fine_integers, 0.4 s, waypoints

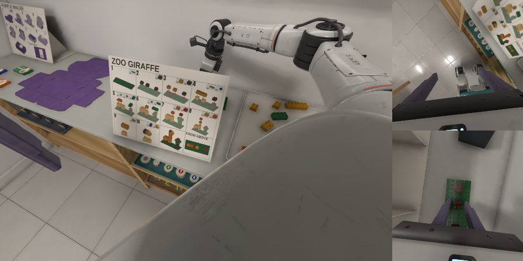R 594 -427 68, 20 14 -97, 57 -82 0, 42. L 346 139 295, 0 0 -100, 0 -100 0, 128. Base. Head -37 52. Camera 130 -45 501, 49 -37 -78, -60 -80 0
59374,-42742,6817,-29106,-9094,-3601,4236,34611,13864,29452,31404,-2,-24,12800,0,0,0,-6481,9015

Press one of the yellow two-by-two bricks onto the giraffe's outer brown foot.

46436,-52317,8772,-29911,-6750,-3583,4536,34600,13846,29456,31411,-5,-14,12800,-1,2,1,-6468,9014
